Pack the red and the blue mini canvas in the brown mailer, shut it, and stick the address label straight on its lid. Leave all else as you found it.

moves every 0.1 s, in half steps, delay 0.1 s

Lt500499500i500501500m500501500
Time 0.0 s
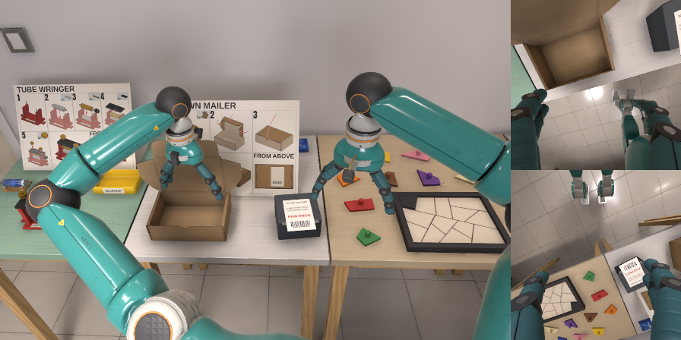C540 R543637386499600500408499540126t500425646i512574647m488574647e597602338 L455655418500600499592500461126t500575645i512426647m488426647e399624377

L495484517507486498500t500491500i500509500m500509500
L484460545516462496500t500488500i500512500m500512500
L479446563521448494500t500489500i500511500m500511500e511498512
L480444565522446490500t500492500i500509500m500509500e512500514
L480448567521446487500t500494500i500504500m500504500
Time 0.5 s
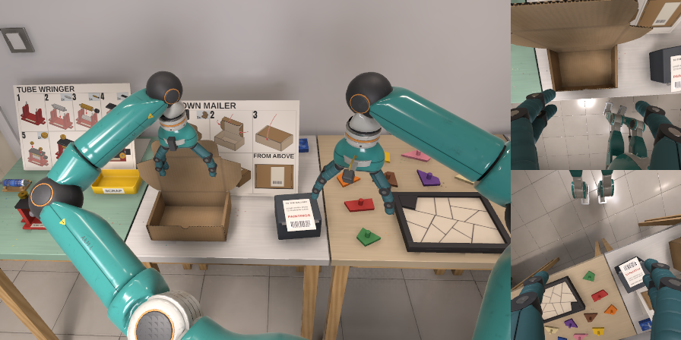C540 R543637386499600500408499540126t500425646i512574647m488574647e597602338 L452647428502599511599499489107t500563646i512439647m488439647e400623378

L482448568521446486500t500499500i500500499m500500499
L481450569521448486500t500498501i500505500m500505500
L480450571522448484500t500501500i500502500m500502500
L480454573523448480500t500495501i500505501m500505501
L481456576522450477500t500486500i500511501m500511501
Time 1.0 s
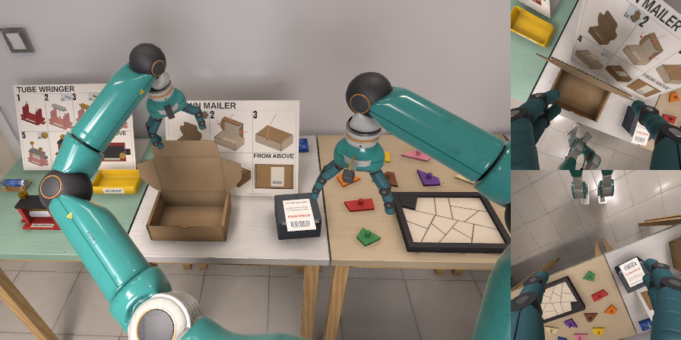C540 R543637386499600500408499540126t500425646i512574647m488574647e597602338 L447632448506595532591482537098t500559646i512444647m488444647e405621382

L480456580520450475500t500499499i500499500m500499500
L482458580520450475500
L486470560516464482500t500507499
L494488525509486492500
hold
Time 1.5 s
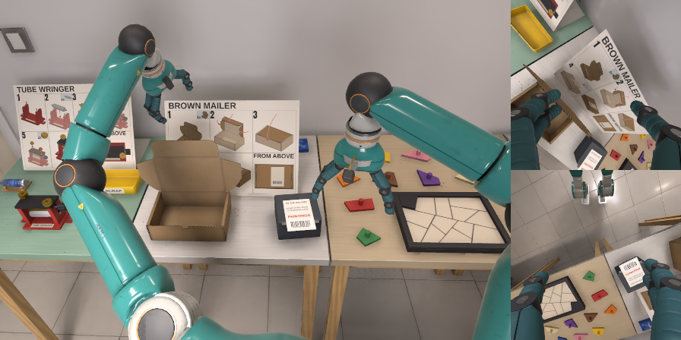C540 R543637386499600500408499540126t500425646i512574647m488574647e597602338 L442622467508587549564457564096t500557646i512444647m488444647e411618386

L500500500
L500500500500500500500
hold
B500501500
B500503498
B500507496
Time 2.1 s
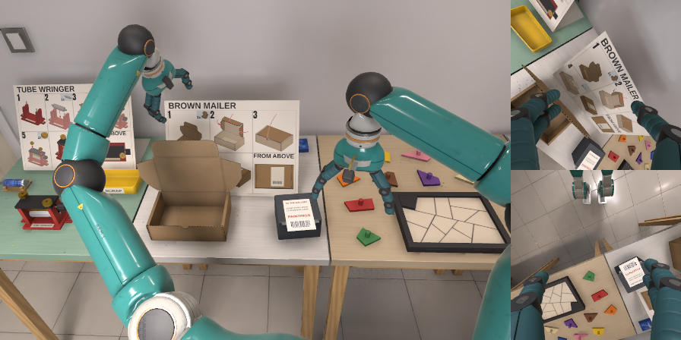C540 R543637386499600500408499540126t500425646i512574647m488574647e597602338 L442622467509586550563457564097t500558646i512444647m488444647e411618386

L499500502 B500511495
B500514494
B500517492
B500520490
B500522489
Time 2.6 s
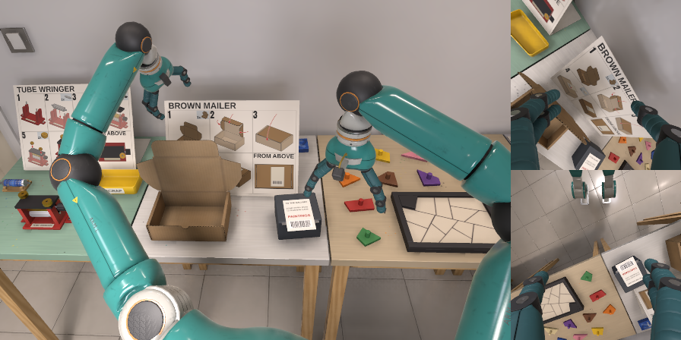C540 R539637387499600500409499542126t500425646i512574647m488574647e592602339 L440622471510586549565457563097t500558646i512444647m488444647e407618390

B500525488
B500527486
B500530485
B500532484
B500534484
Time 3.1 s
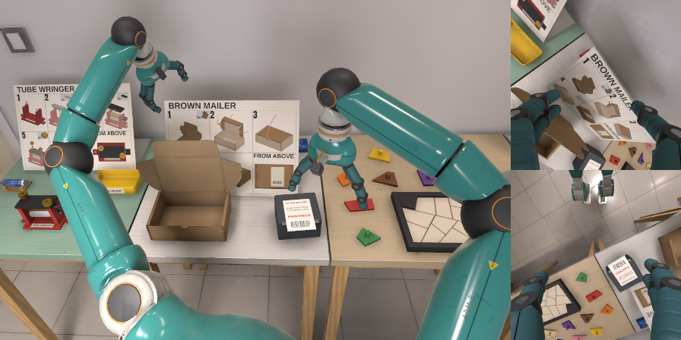C540 R531637391499600501412499547126t500425646i512574647m488574647e582602340 L437622480512586549568457559097t500558646i512444647m488444647e400618400

B500535483
B501537482
B501538481
B500538481
B500539481
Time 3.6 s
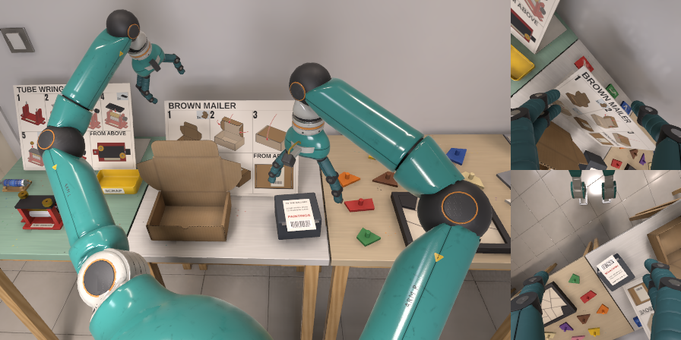C540 R520637398499600501415499553126t500425646i512574647m488574647e567602343 L432622493516586548572457554097t500558646i512444647m488444647e390618415

B500538481
B500538481
B500538482
B501537482
B501535483
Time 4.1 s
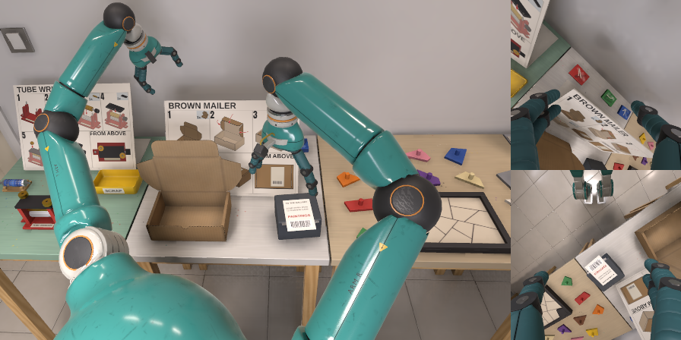C540 R509637405499600501419499559126t500425646i512574647m488574647e552602346 L428622506519586547576457549097t500558646i512444647m488444647e380618432

B500534483
B500533484
B500531485
B500528486
B500526487
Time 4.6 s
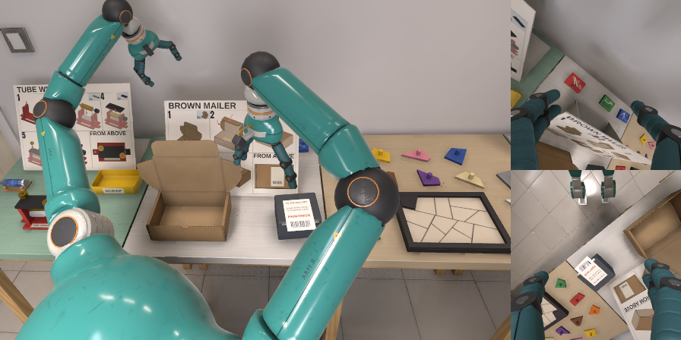C540 R499637412499600501423499564126t500425646i512574647m488574647e539602351 L425622518522586545579457544097t500558646i512444647m488444647e373618447

B500523489
B500520490
B500517491
B500514493
B500511495
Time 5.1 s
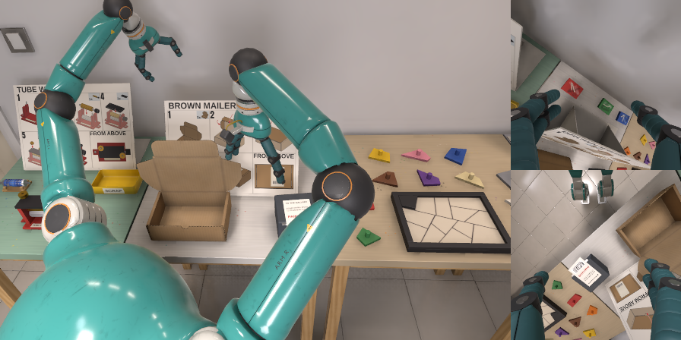C540 R494637416499600501425499567126t500425646i512574647m488574647e531602354 L424622525524586544580457541097t500558646i512444647m488444647e369618457

B500508496
B500505498
hold
hold
hold
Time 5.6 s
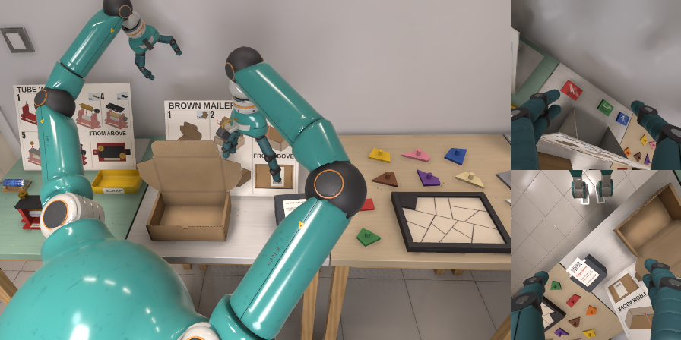C540 R493637418499600501426499567126t500425646i512574647m488574647e528602355 L424622527524586544581457540097t500558646i512444647m488444647e367618460

L500540508481490501500t500493500i500504500m500504500
L499582516461480499500
L501598519454478499500i500504500m500504500
L499596516454478499500t500498500i500504500m500504500
L499596510456482499500i500504500m500504500
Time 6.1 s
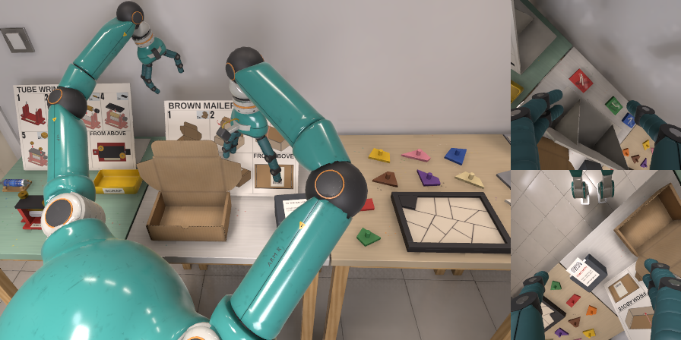C540 R493637418499600501426499567126t500425646i512574647m488574647e528602355 L424639530520595522574470561087t500551646i512447647m488447647e374620463

L500596506461484499500i500504500m500504500
L504596501471478500500t500498500i500503500m500503500
L509592498479472500500t500499500i500501500m500501500
L513592498484462497500t500492500i500506500m500506500
L519588499489452497500t500499500i500501500m500501500e476524503
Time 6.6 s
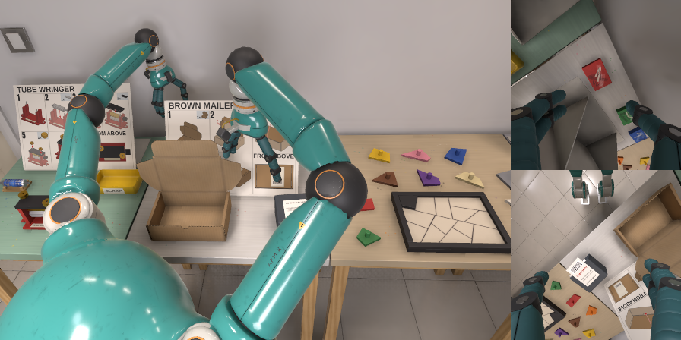C540 R493637417499600501426499567126t500425646i512574647m488574647e528602355 L425665530520598497557491582081t500550646i512451647m488451647e381628468

L520588502489450497500t500493500i500506500m500506500
L520586502489452497500t500502500i500498500m500498500
L516582501492460498500i500498500m500498500
L510574501495470496500
L506566500497484497500
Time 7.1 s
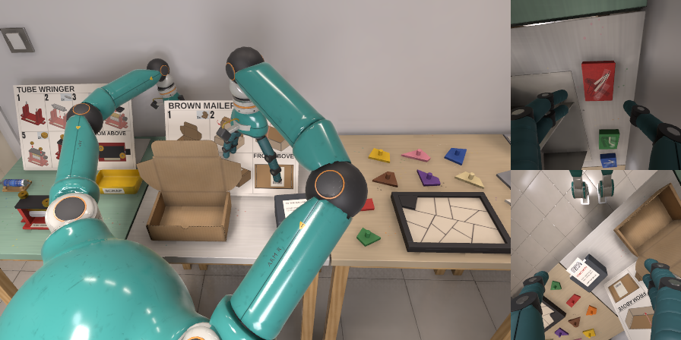C540 R493637418499600501426499567126t500425646i512574647m488574647e528602355 L431689530523597497518499598077t500547646i512453647m488453647e377636469

L504554499
L504530499500500500500
hold
L500500500
hold
L499502502
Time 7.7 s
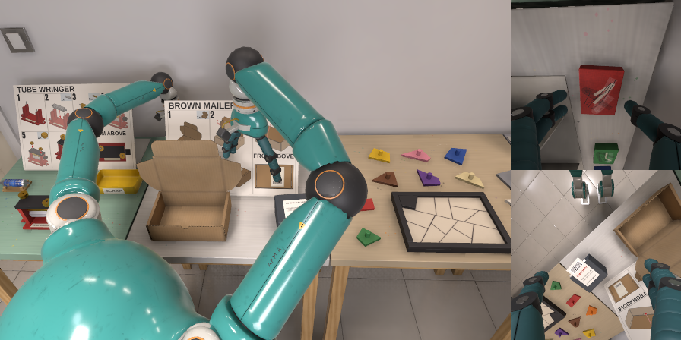C540 R493637417499600501426499567126t500425646i512574647m488574647e528602355 L431698530524597497513500599078t500548646i512453647m488453647e376640470

L500514506
L502528509500498500500
L500534506
L501530502
L500518500
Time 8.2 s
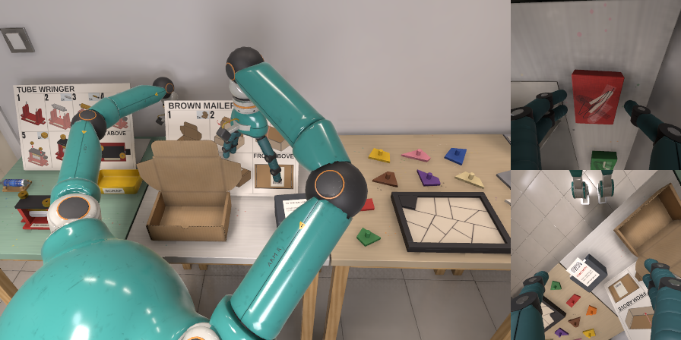C540 R493637418499600501426499567126t500425646i512574647m488574647e528602355 L432704532524597497512500599078t500548646i512453647m488453647e377642471

hold
hold
Lt500495500i500505500m500505500
hold
hold
Lt500496500i500505500m500505500
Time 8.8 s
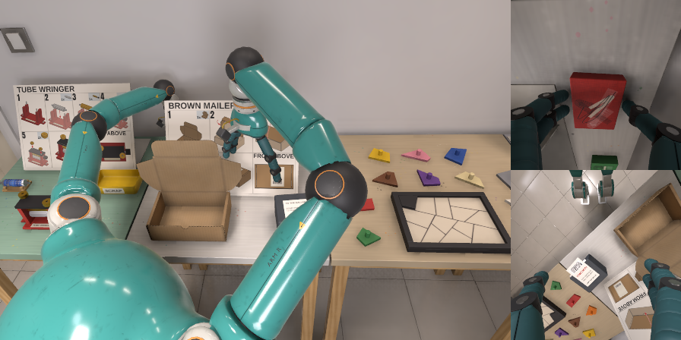C540 R493637417499600501426499567126t500425646i512574647m488574647e528602355 L432705532524597497512500599071t500544646i512456647m488456647e378643471

Lt500496500i500505500m500505500
Lt500496500i500505500m500505500
Lt500495500i500505500m500505500
Lt500495500i500505500m500505500
Lt500501500i500501500m500500499
Lt500495499i500503499m500504499
Lt500489498i500507499m500508499
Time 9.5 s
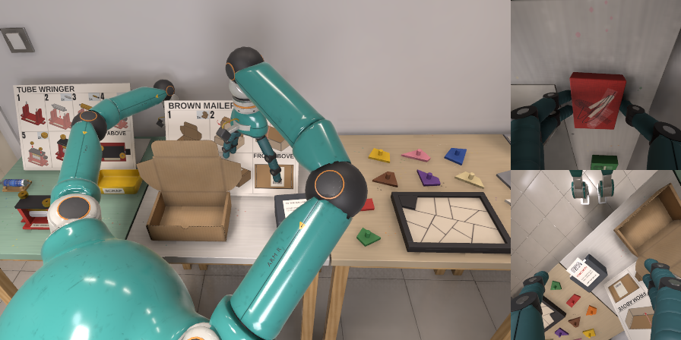C540 R493637417499600501426499567126t500425646i512574647m488574647e528602355 L432705532524597497512500599062t500541646i512461647m488461647e377643471

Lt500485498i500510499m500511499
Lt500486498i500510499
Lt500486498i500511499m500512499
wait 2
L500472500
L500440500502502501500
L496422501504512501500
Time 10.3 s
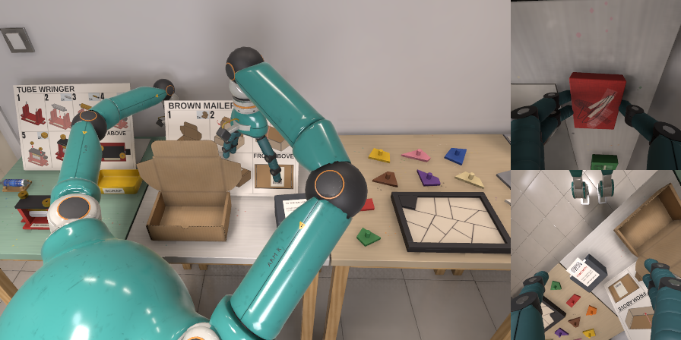C540 R493637418499600501426499567126t500425646i512574647m488574647e528602355 L432703532524597497513500599059t500538645i512462647m488462647e377642471

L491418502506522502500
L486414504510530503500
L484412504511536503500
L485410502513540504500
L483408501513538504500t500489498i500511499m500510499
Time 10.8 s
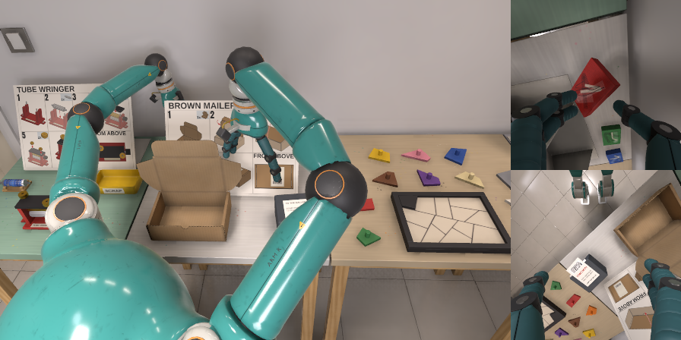C540 R493637417499600501426499567126t500425646i512574647m488574647e528602355 L429680532522598499534493594042t500529644i512469646m488470646e378635469

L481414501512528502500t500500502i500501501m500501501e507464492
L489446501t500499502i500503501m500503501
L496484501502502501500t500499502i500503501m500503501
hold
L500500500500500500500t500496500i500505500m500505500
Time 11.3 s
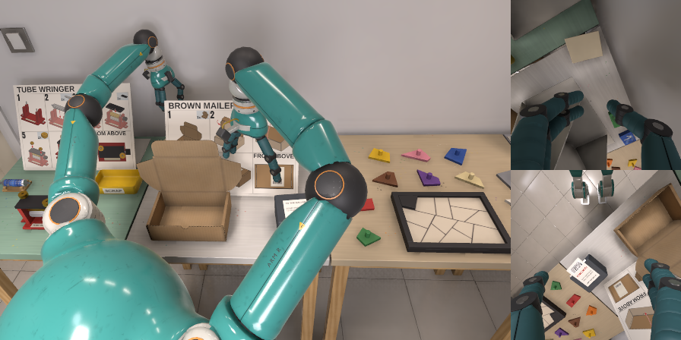C540 R493637417499600501426499567126t500425646i512574647m488574647e528602355 L425663533521598503553486584030t500523645i512476646m488477646e380628468

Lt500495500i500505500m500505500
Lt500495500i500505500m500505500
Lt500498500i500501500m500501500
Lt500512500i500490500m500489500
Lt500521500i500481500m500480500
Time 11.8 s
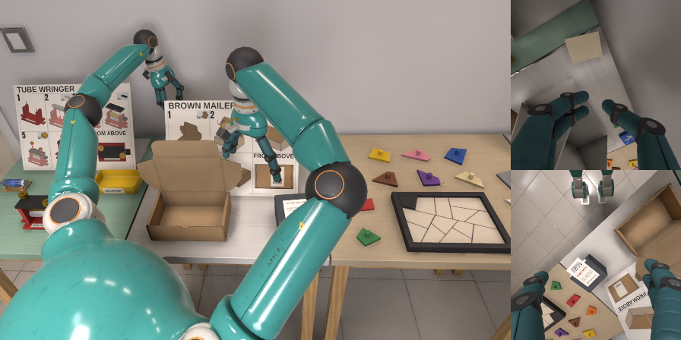C540 R493637417499600501426499567126t500425646i512574647m488574647e528602355 L425663533521598503553486584017t500517645i512483646m488483646e380628468

Lt500527500i500475500m500475500
Lt500522500i500478500m500478500
Lt500513500
hold
hold
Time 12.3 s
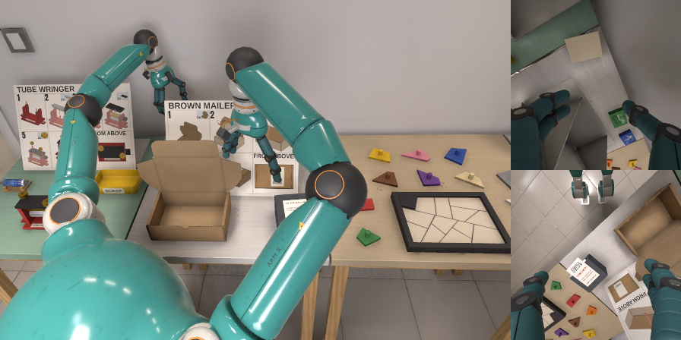C540 R493637417499600501426499567126t500425646i512574647m488574647e528602355 L425663533521598503553486584075t500547646i512455647m488455647e380628468

hold
hold
L502508501498476501500
L506516502496452501500
L504518501494444500500
L502520501494444500500
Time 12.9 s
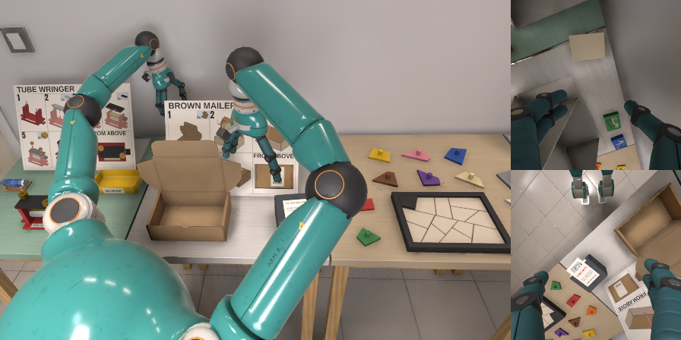C540 R493637417499600501426499567126t500425646i512574647m488574647e528602355 L426665533520598505537488592078t500548646i512453647m488453647e379629468

L498522501496444501500
L495526503496444501500
L491530503494444500500
L488532505496444499500
L484536506496442499500
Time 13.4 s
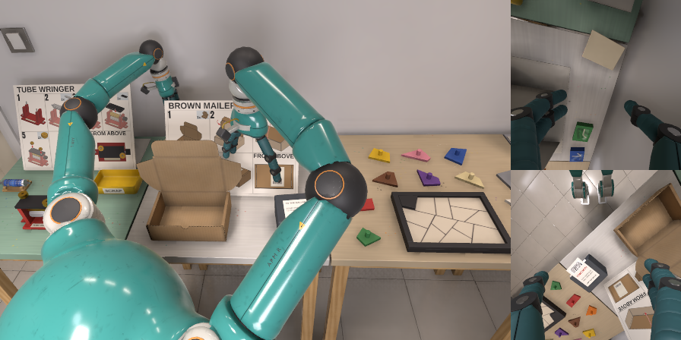C540 R493637417499600501426499567126t500425646i512574647m488574647e528602355 L425671533515598509485493599078t500548646i512453647m488453647e376630468

L484538506496444499500
L483542507499444498500
L483544509499444498500e488504498
L484544512499444498500
L486544512499444496500
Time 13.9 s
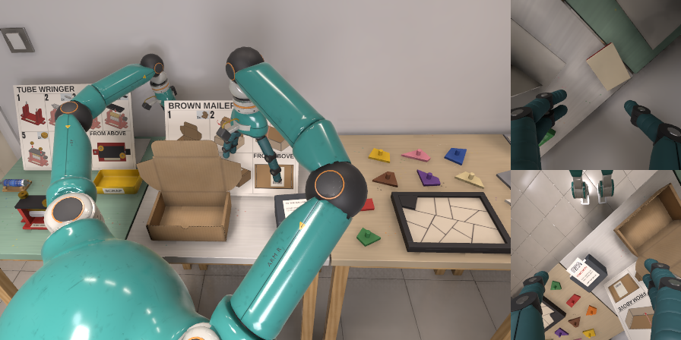C540 R493637417499600501426499567126t500425646i512574647m488574647e528602355 L420682536510599513436496577079t500548646i512453647m488453647e371633467

L480546511499446496500
L474546509499452496500
L467546505501458496500
L466540500501464498500
L478524497501480498500
